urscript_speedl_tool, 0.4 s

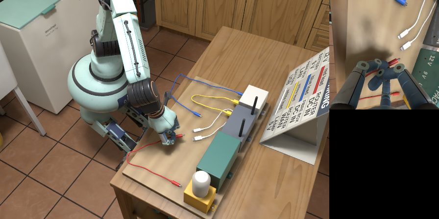R 1 909 657, 34 94 6, 64 -18 -74, 10, tips 0 2 137, -18 -10 95, -10 13 137. Base. Camera 1825, -2 76 65, 100 3 0

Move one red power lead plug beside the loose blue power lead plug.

speedl(in_tool([0.097, -0.111, 0.024, 0.33, 0.28, -1.02]), a=5)
rq_move(238)
set_thumb([0.000, 0.000, 0.000])
set_index([0.000, 0.000, 0.000])
set_middle([0.000, 0.000, 0.000])
set_base([0.000, 0.000, 0.000])
